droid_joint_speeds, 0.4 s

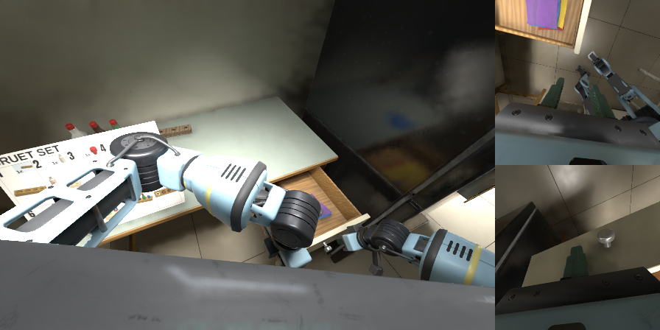R joints 43 61 -71 103 -130 45 29, 374 -318 714, 23 19 -95, -33 94 11, 0. L joints 89 2 -97 113 73 -89 50, 260 -62 911, -1 0 -100, -88 -47 1, 50. Torso joints 487. Base. Head 5 50. Camera 130 7 1406, 64 6 -77, 9 -100 0

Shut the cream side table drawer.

[0.01, -0.02, -0.01, -0.04, 0.03, -0.02, -0.09, 1.00, 0.01, 0.01, 0.01, 0.02, 0.01, -0.01, 0.00, 0.55, 0.000, 0.000, 0.000, 0.000, 0.00, 0.00]
